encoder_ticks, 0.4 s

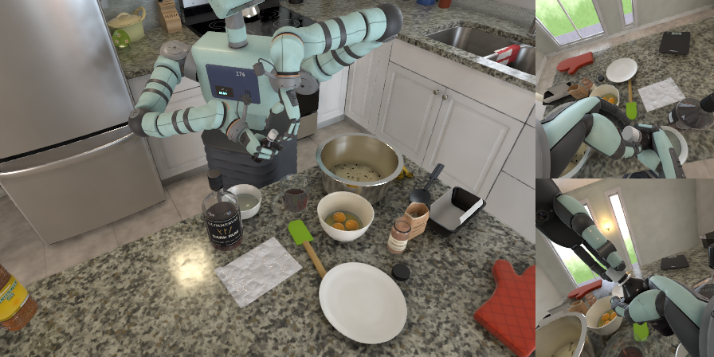R joints 79 12 -59 98 -152 52 -86, 381 269 1123, -34 83 -44, 93 36 -2, 0, tips 31 44 97, 17 32 90, 4 25 63. L joints -11 130 41 120 143 -92 155, 391 259 1195, 16 -52 -84, -31 -83 46, 31, tips 12 -17 105, 17 -61 105, 4 -61 105. Torso joints 271. Camera 1077 525 1687, -69 -29 -66, -35 93 -5
2951,2179,1380,3162,317,2641,1074,0,31,44,97,17,32,90,4,25,63,1927,3527,2518,3411,3676,1006,3815,31,12,-17,105,17,-61,105,4,-61,105,271

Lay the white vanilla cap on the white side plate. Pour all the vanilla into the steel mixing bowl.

2950,2181,1380,3162,318,2640,1074,0,30,51,95,16,26,86,4,25,56,1933,3269,2552,3557,3346,1217,3329,32,12,-17,105,17,-61,105,4,-61,105,271
